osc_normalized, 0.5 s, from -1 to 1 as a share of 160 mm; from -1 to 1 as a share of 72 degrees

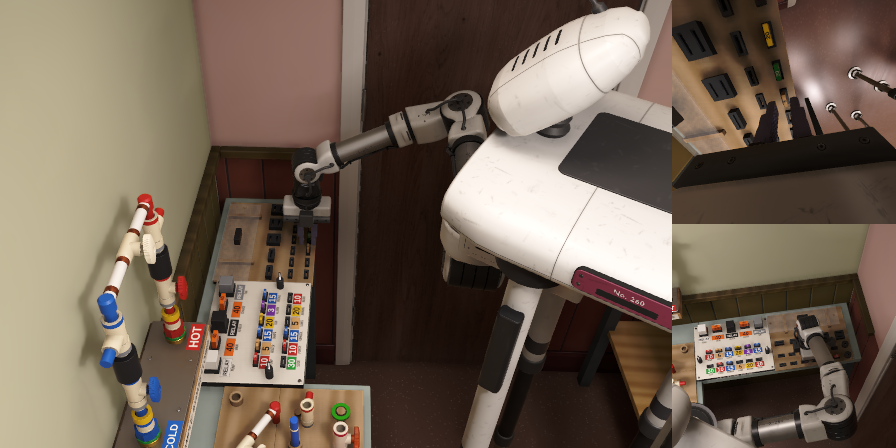R 700 -115 44, 0 1 -100, -84 -55 0, 18. Base. Camera -33 845 1156, 42 -62 -66, -82 -57 1

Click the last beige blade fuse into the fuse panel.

[-0.003, -0.006, -0.111, 0.000, 0.000, 0.000, 0.80, 0.000, 0.000, 0.000]
